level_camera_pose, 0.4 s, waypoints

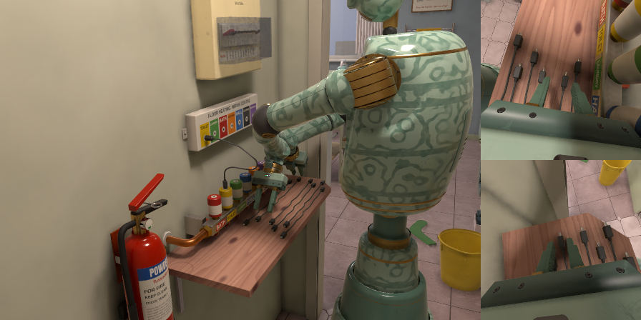R 215 571 1578, 28 81 52, 88 -1 -47, 24. L 53 572 1246, -28 81 -52, -88 0 48, 42. Base. Camera 615, -1 31 95, 100 4 0
R554643645528581552588499453024 L513643561472581448412500548042 B500500500

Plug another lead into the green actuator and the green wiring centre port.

R555649647 L512649559473581448411500546042
